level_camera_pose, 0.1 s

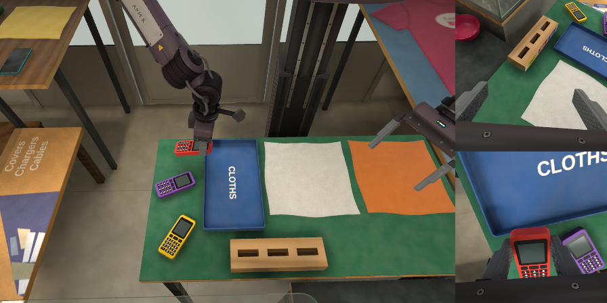R -69 684 501, -10 99 -7, -10 -8 -99, 47. L 350 509 324, -59 73 -35, -51 0 86, 110. Base. Camera 1539, 0 82 57, 100 0 0
R483671375490599493490492401047 L588627331441573465449500586110 B500500500

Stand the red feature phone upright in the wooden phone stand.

R491668367505599484470487405036
